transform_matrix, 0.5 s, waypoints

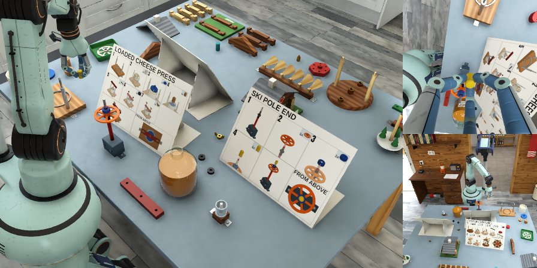R 266 252 297, 0 0 -100, 96 -27 0, 12, tips 0 -14 146, 13 7 145, -11 7 145. Base. Camera -299 -893 1169, 51 50 -70, 70 -72 0
matrix: 0.266 0.964 0.004 0.266 0.964 -0.266 0.002 0.252 0.003 0.003 -1.000 0.297; gripper: 0.012; thumb: 0.000 -0.014 0.146; index: 0.013 0.007 0.145; middle: -0.011 0.007 0.145
base: 0.000 0.000 0.000

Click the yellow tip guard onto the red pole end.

matrix: 0.194 0.981 -0.004 0.262 0.981 -0.194 -0.008 0.142 -0.008 -0.003 -1.000 0.305; gripper: 0.000; thumb: 0.000 -0.003 0.140; index: -0.002 -0.001 0.137; middle: 0.003 -0.002 0.136
